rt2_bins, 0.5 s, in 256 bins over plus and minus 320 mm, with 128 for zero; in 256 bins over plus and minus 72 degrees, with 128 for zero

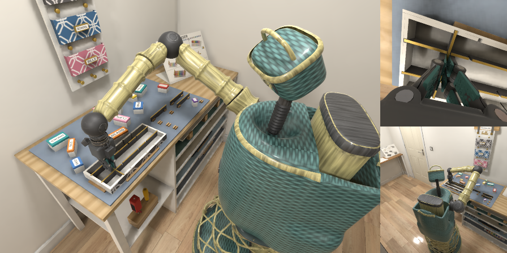R 653 121 49, 0 1 -100, -26 -97 0, 3. Base. Camera 195 574 768, 18 -73 -66, -96 -27 3

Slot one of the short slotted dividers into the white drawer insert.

0 128 128 128 128 128 128 213 128 128 128
